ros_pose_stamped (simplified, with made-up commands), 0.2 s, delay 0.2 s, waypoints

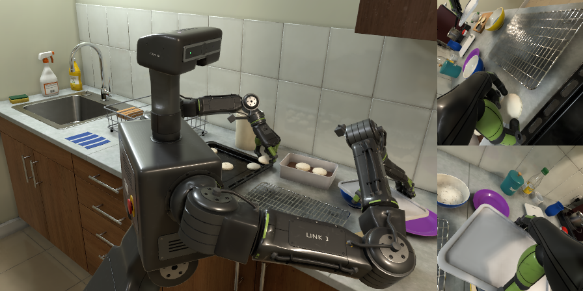R 557 -123 1073, 1 -1 -100, 100 -5 1, 96, tips 16 -26 115, 21 120 115, 4 120 117, -12 120 114, -28 112 97. L 482 344 978, 10 2 -99, -21 98 0, 30, tips 16 -16 109, 16 -78 108, 6 -45 63, -10 -43 56, -22 -41 51. Base. Camera -159 -734 1575, 35 85 -40, 93 -37 3
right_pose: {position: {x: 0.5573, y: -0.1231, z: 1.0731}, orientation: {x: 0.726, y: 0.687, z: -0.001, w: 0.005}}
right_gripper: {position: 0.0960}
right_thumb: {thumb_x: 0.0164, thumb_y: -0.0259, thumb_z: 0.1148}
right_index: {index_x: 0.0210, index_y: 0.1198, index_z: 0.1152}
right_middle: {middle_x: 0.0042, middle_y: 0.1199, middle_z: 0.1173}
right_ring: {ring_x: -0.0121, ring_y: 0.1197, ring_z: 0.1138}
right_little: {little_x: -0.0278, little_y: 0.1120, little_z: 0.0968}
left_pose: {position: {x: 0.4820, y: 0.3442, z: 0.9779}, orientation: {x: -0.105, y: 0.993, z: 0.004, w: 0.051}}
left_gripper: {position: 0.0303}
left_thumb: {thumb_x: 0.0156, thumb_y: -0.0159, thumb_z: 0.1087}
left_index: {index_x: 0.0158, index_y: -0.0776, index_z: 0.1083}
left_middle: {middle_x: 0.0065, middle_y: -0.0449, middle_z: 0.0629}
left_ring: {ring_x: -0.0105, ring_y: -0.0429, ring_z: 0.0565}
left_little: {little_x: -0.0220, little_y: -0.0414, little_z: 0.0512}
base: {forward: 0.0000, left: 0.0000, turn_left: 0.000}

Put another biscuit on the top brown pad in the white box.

right_pose: {position: {x: 0.5569, y: -0.1230, z: 1.0736}, orientation: {x: 0.726, y: 0.688, z: 0.000, w: 0.004}}
right_thumb: {thumb_x: 0.0127, thumb_y: -0.0228, thumb_z: 0.1157}
right_index: {index_x: 0.0220, index_y: 0.1108, index_z: 0.1202}
right_middle: {middle_x: 0.0048, middle_y: 0.1140, middle_z: 0.1192}
right_ring: {ring_x: -0.0116, ring_y: 0.1146, ring_z: 0.1159}
right_little: {little_x: -0.0277, little_y: 0.1121, little_z: 0.0971}
left_pose: {position: {x: 0.5469, y: 0.3181, z: 0.9779}, orientation: {x: -0.325, y: 0.944, z: 0.018, w: 0.050}}
left_gripper: {position: 0.0159}
left_thumb: {thumb_x: 0.0156, thumb_y: -0.0205, thumb_z: 0.1079}
left_index: {index_x: 0.0158, index_y: -0.0741, index_z: 0.1085}
left_middle: {middle_x: 0.0065, middle_y: -0.0446, middle_z: 0.0630}
left_ring: {ring_x: -0.0097, ring_y: -0.0424, ring_z: 0.0573}
left_little: {little_x: -0.0213, little_y: -0.0414, little_z: 0.0527}
base: {forward: 0.0004, left: -0.0002, turn_left: 0.000}
